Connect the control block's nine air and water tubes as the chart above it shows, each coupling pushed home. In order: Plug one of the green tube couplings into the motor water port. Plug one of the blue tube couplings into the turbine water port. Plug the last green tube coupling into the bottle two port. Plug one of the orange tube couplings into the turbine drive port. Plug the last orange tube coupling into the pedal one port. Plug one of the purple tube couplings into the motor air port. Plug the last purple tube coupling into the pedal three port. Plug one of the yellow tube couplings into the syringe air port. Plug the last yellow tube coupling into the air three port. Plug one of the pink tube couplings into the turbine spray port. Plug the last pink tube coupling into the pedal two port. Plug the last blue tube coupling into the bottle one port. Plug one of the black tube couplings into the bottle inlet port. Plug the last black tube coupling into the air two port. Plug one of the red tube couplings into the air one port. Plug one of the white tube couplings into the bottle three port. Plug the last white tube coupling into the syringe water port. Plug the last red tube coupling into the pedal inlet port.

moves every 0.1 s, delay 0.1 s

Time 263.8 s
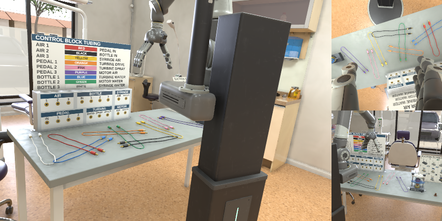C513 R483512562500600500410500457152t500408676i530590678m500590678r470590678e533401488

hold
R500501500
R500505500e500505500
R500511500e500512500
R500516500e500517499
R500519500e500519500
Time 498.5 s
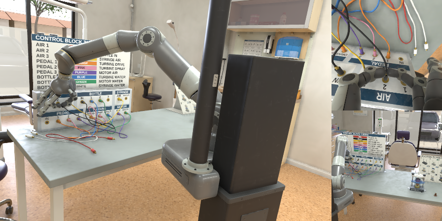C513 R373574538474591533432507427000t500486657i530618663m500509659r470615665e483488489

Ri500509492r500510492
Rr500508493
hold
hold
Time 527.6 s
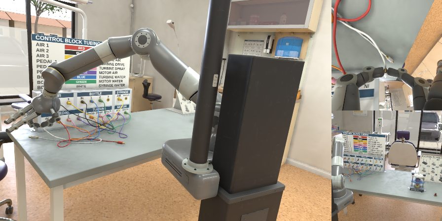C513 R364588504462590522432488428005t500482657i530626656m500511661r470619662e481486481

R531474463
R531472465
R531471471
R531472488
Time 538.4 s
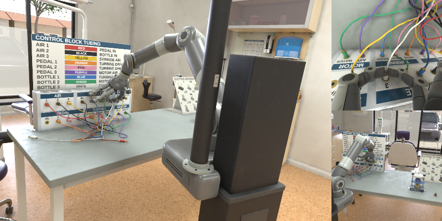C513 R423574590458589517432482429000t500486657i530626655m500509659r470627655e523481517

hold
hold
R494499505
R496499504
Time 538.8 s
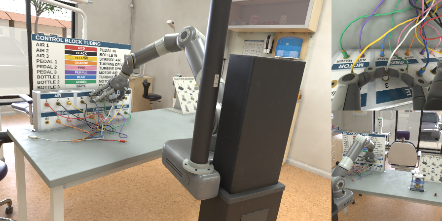C513 R423574590458589518432482429000t500486657i530626655m500509659r470624658e523481516

R498500502
R499500501
R499500501r500504496
Rr500505495
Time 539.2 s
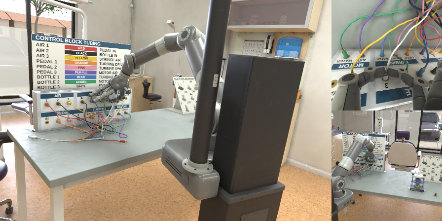C513 R423574589457589518432482428000t500486657i530626655m500509659r470623658e523480516

hold
hold
Rt500492502i500499501m500512501r500498502
Rt500490502m500514501
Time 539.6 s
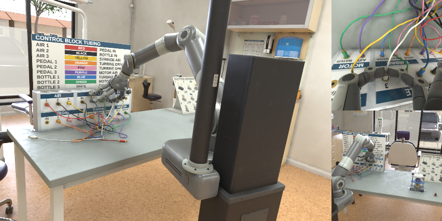C513 R423574589458589518432482429001t500485657i530626656m500510659r470627654e523480516

Rt500489502m500515501
Rt500493501i500499501m500507501
Rt500499500m500499500
Rr500498501
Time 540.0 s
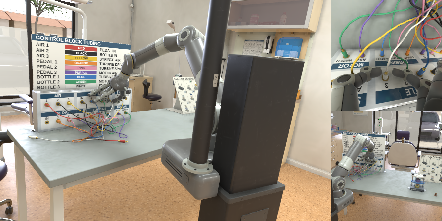C513 R423573590458589518433482428023t500476658i530625657m500522660r470626656e523481516

R501498500t500502500
R502495499r500498501
R507492495t500501500r500499501
R513489489r500501500
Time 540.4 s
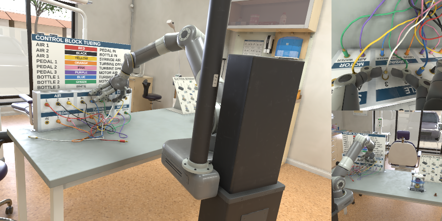C513 R424572589458589518433482428019t500478658i530625657m500520660r470624657e524479515

R522488481
R529491471
R531496464500499500500
R528499460
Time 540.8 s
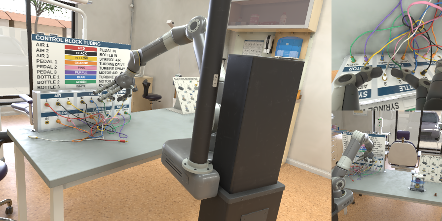C513 R438568575457589518433482428019t500478658i530625657m500520660r470625657e534468505

R513502458499498499500
R491504458499496499500
R473507460500494499500
R462507460500493499500
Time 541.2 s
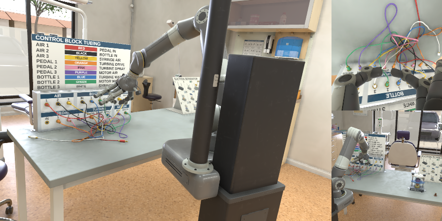C513 R432570556457589516438483424019t500478658i530625657m500520660r470625657e535463496

R458507460500493499500
R457507461501493499500
R458506461501493499500
R458506461501494499500
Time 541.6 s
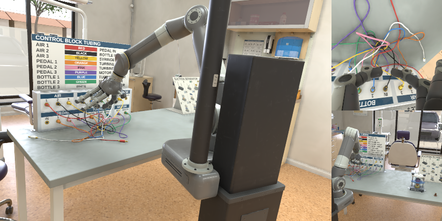C513 R416573541457589512445485418019t500478658i530625657m500520660r470625657e525464495

R458507460501494500500
R457507460501493500500
R457506460501493500500
R458506461501493500500
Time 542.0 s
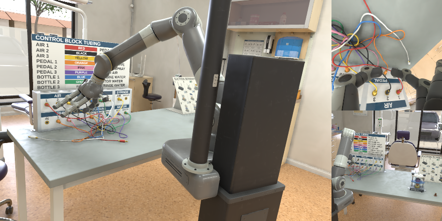C513 R397576522457590509453487413019t500478658i530625657m500520660r470625657e511468492

R458507461501493500500
R458507461501493500500
R458507464501494500500
R458508468501494500500
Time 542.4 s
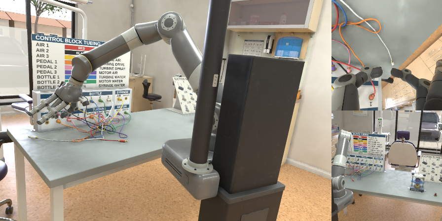C513 R376579503457590506464489408019t500478658i530625657m500520660r470625657e497475489

R461513482500495500500
R463519501500497501500
R467522516
R474524521500499501500
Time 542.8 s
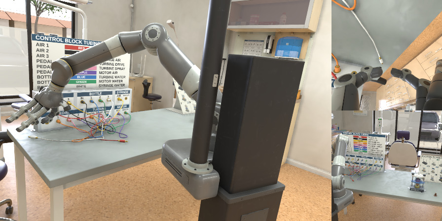C513 R362587503457590504467489406019t500478658i530625657m500520660r470625657e483489491

R483521519
R492515512
R498507505
R500502501
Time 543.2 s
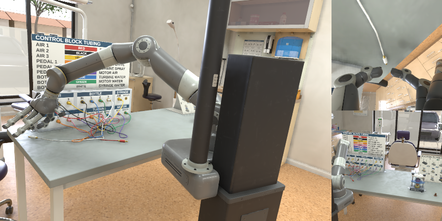C513 R357594508457590504468489406019t500478658i530625657m500520660r470625657e478497493

hold
hold
R501505500500501500500
R501512500501502500500
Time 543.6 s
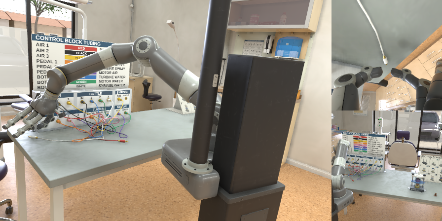C513 R357595508457590504467489406019t500478658i530625657m500520660r470625657e478497493

R501519499501502500500
R501522499500502500500
R501519500
R501514501
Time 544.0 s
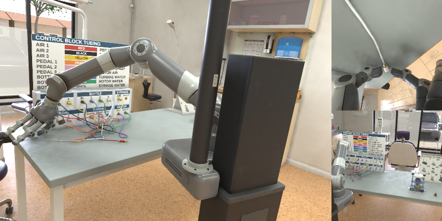C513 R357604507457590506465489407019t500478658i530625657m500520660r470625657e476500493

R500508500
R500504500
R500504499
hold
hold
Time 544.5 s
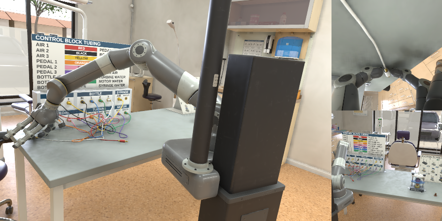C513 R357605508457590506465490407017t500479657i530625657m500520660r470625657e475501493

Rt500503501m500495500
hold
Rt500503501m500495500
Rt500503501m500495500
Rm500495500
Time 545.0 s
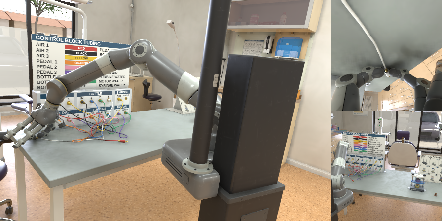C513 R357605508457590506465490407009t500482657i530625657m500514660r470625657e475501493

Rt500503501m500495500
Rt500501500m500496498
Rt500506496i500495504m500487492r500497503
Rt500512493i500493506m500479485r500493506
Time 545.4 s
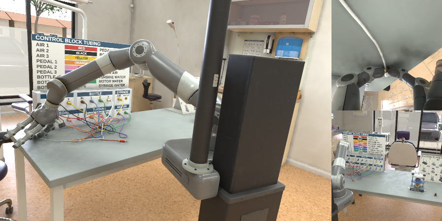C513 R357605508457590506465490407006t500483657i530622659m500512660r470623658e475501493

Rt500514491i500493506m500476483r500491508
Rt500515491i500492506m500475483r500492506
Rt500516491i500492506r500492506
Ri500492506r500493505
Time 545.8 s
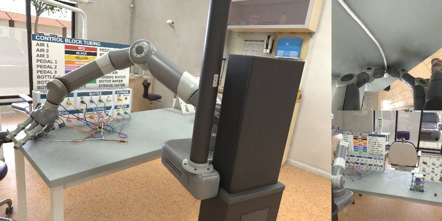C513 R357605508457590506465490407005t500483657i530613666m500512660r470610669e475501493

Ri500492505r500497502
Ri500492505
Ri500513490r500506496
Ri500514490r500506496
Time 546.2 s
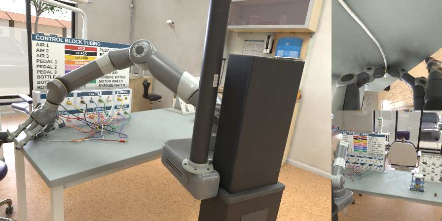C513 R357605508457590506465490407005t500484657i530609669m500512660r470606672e475501493

Ri500514489
Ri500509492r500506496
Rr500506496
hold
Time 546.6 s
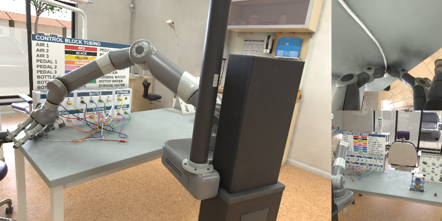C513 R357605508457590506465490407005t500484657i530625657m500512660r470613667e475501493

Rr500505496
hold
hold
hold
R500501498
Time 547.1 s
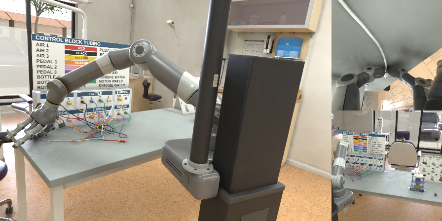C513 R357605508457590506465490407005t500484657i530626656m500512660r470618663e475501493

R500496498
R501486498
R504476497
R511470489
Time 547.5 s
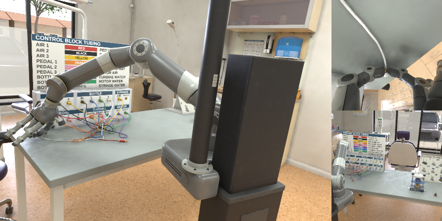C513 R358600507457590506465489407005t500484658i530626656m500512660r470618663e477497492

R518467481
R525466473
R530468468
R532467467
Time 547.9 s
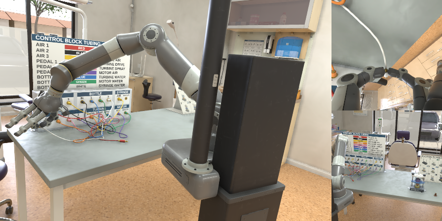C513 R368585496456590506465489407005t500484658i530626656m500512660r470618663e488481486

R532465471
R533468488499502500500
R534473506499503500500
R534478526498504499500
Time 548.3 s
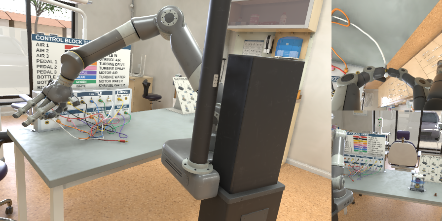C513 R383571490455589507463488408005t500484658i530626656m500512660r470618663e503467480

R534482540497505500500
R535487547497506500500
R536490549498506500500
R535494548498505500500
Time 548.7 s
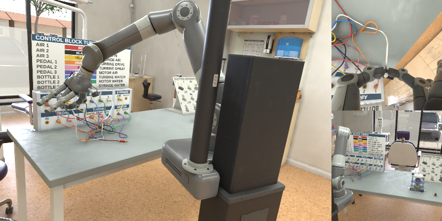C513 R398565510455589508455485412005t500483658i530626656m500512660r470618663e517462484

R536498549498504501500
R536500550498504501500
R536501549499504500500
R536501548499504500500
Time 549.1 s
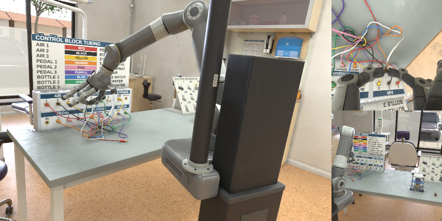C513 R416564535455589509449482416005t500483658i530626656m500512660r470618663e527461490

R536500549498504501500
R537500549498504501500
R537500548499505501500
R536500548499505501500
